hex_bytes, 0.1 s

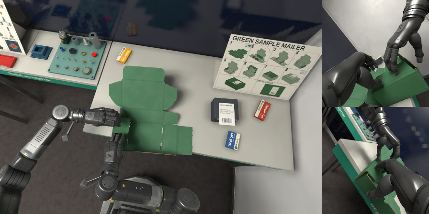R -197 838 100, 17 93 32, -23 -28 93, 80, tips 15 0 125, 21 95 125, 4 94 125, -13 95 121, -27 95 107. L -208 795 197, 68 73 -5, -72 69 6, 35, tips 14 -18 125, 21 -69 125, 4 -68 125, -12 -70 122, -28 -71 109. Base. Camera 1715, 0 94 34, 100 0 0

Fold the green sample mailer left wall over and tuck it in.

8008008008008008002B780080080080080080080080080080080080080080080080284C7B37DA8037FE9F47FF7E88028007EC80D8007EB8008007EB8008007E4800800800800
